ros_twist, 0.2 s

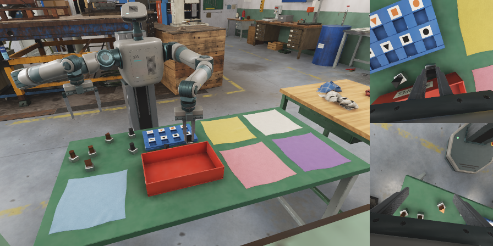R 350 -433 158, 0 0 -100, 0 100 0, 128. L 737 -25 69, 0 0 -100, 42 91 0, 25. Base. Camera 1463 -445 653, -76 41 -51, 49 87 -3

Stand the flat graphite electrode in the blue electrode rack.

right_twist: {linear: {x: 0.000, y: 0.000, z: 0.000}, angular: {x: 0.00, y: 0.00, z: 0.00}}
right_gripper: {position: 0.128}
left_twist: {linear: {x: -0.057, y: -0.070, z: 0.122}, angular: {x: 0.00, y: -0.01, z: 0.09}}
left_gripper: {position: 0.000}
cmd_vel: {linear: {x: 0.000, y: 0.000}, angular: {z: 0.00}}
